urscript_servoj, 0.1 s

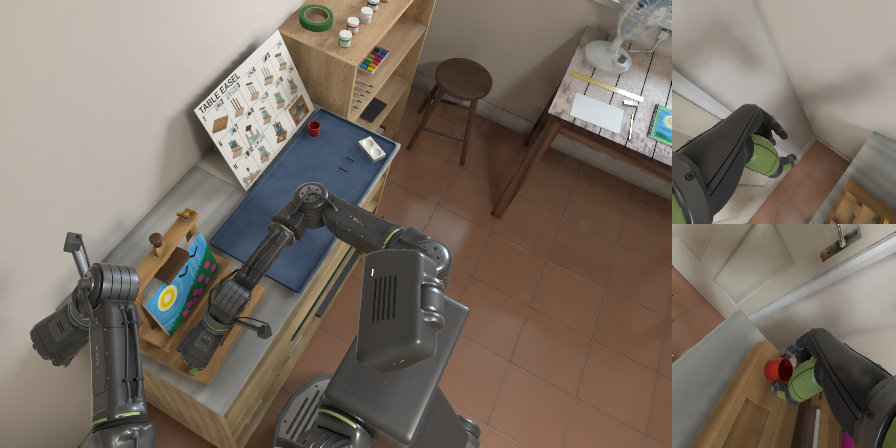R joints 78 12 -92 100 64 -50 -6, 415 134 67, 30 1 -95, -7 100 -1, 21, tips 14 22 124, 15 72 125, 7 45 62, -10 43 56, -22 42 51. L joints 137 38 -115 91 86 -98 110, 536 277 379, 19 -9 -98, -42 -91 0, 15, tips 15 -26 125, 15 -68 126, 6 -44 74, -10 -41 66, -21 -39 60. Torso joints 422. Base. Camera 49 358 1276, 19 -51 -84, -87 -49 10
servoj([1.3657, 0.2066, -1.6054, 1.7423, 1.1164, -0.8669, -0.1115]) # right
rq_move(199) # right
set_thumb([0.014, 0.022, 0.124]) # right
set_index([0.015, 0.072, 0.125]) # right
set_middle([0.007, 0.045, 0.062]) # right
set_ring([-0.010, 0.043, 0.056]) # right
set_little([-0.022, 0.042, 0.051]) # right
servoj([2.3894, 0.6698, -2.0149, 1.5822, 1.5000, -1.7109, 1.9184]) # left
rq_move(214) # left
set_thumb([0.015, -0.026, 0.125]) # left
set_index([0.015, -0.068, 0.126]) # left
set_middle([0.006, -0.044, 0.074]) # left
set_ring([-0.010, -0.041, 0.066]) # left
set_little([-0.021, -0.039, 0.060]) # left
set_torso([0.422])
set_base([0.000, 0.000, 0.0000])

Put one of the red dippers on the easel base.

servoj([1.3668, 0.2066, -1.6057, 1.7421, 1.1185, -0.8692, -0.1125]) # right
rq_move(238) # right
set_thumb([0.015, 0.028, 0.123]) # right
set_index([0.015, 0.066, 0.125]) # right
set_middle([0.007, 0.045, 0.063]) # right
servoj([2.3888, 0.6697, -2.0151, 1.5811, 1.4997, -1.7104, 1.9174]) # left
rq_move(215) # left
set_base([0.000, 0.000, 0.0002])
